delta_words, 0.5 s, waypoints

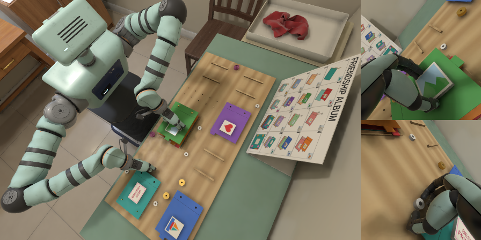R -246 764 76, 0 100 0, 94 0 -35, 15, tips 14 20 90, 14 58 92, 5 37 62. L -114 691 247, 0 100 1, -85 0 52, 51, tips 13 -8 105, 18 -72 105, 4 -72 105. Base. Camera 1551, -12 93 36, 99 13 0

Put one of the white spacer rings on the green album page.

R down 1 tipaway 0 close 7t501505500i500495500m500500500 L left 1 down 8 tipnear 1 close 15t501489499i500507500m500505499 B500500500
